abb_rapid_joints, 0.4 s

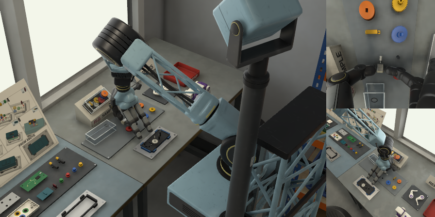R joints -25 55 -43 106 57 43 130, 699 -76 817, 1 1 -100, -100 3 -1, 22, tips 0 -24 157, 30 125 157, 0 22 160, -30 125 157. Torso joints 515. Camera -540 1043 2237, 52 -57 -63, -73 -68 1
MoveAbsJ [-25.3,55.0,-43.5,106.5,56.6,42.9,130.4], vmax, fine, tool0;
g_MoveTo 21.9;
Set_thumb [0.0,-23.6,157.4];
Set_index [30.3,124.9,156.8];
Set_middle [0.0,21.6,160.2];
Set_ring [-30.3,124.9,156.8];
Set_torso [514.6];

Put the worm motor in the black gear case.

MoveAbsJ [-25.3,55.0,-43.4,106.5,56.7,42.8,130.4], vmax, fine, tool0;
g_MoveTo 13.4;
Set_thumb [0.0,-17.6,158.4];
Set_index [30.3,124.2,156.7];
Set_middle [0.0,16.6,160.2];
Set_ring [-30.3,124.1,157.5];
